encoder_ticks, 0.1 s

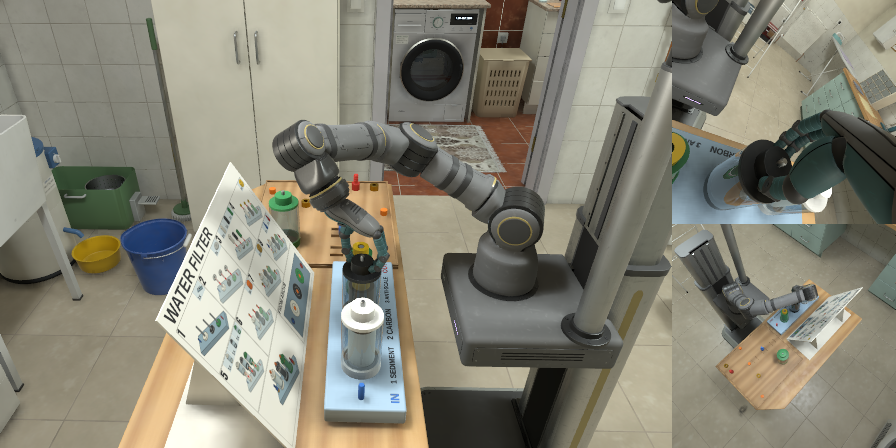R joints -160 -61 -82 68 -27 109 -87, 381 212 176, 0 0 -100, -89 45 0, 31, tips 14 18 104, 20 61 105, 6 61 105. Torso joints 458. Base. Camera 408 883 684, 2 -84 -55, -100 -2 0
224,1351,1116,2821,1746,3289,1059,31,14,18,104,20,61,105,6,61,105,458,0,0,2048

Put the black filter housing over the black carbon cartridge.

228,1346,1115,2830,1743,3282,1056,16,14,34,101,19,53,104,5,53,103,458,0,0,2048
